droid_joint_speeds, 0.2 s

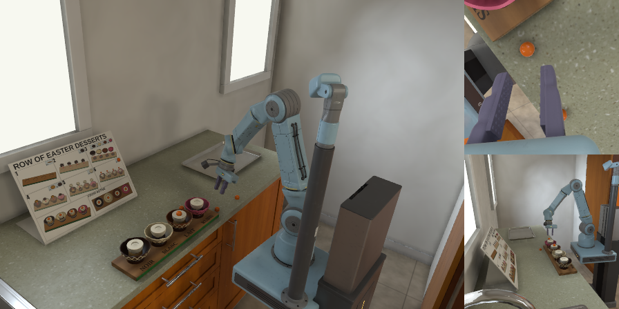R joints -11 13 -18 130 25 49 55, 428 34 96, 8 34 -94, 97 -23 0, 30. Torso joints 511. Base. Camera -422 1034 884, 56 -71 -43, -76 -64 7

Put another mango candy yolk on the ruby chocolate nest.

[0.55, 0.22, -0.13, -0.04, 0.03, 0.15, -0.78, 0.58, 0.000, 0.000, 0.000, 0.00]
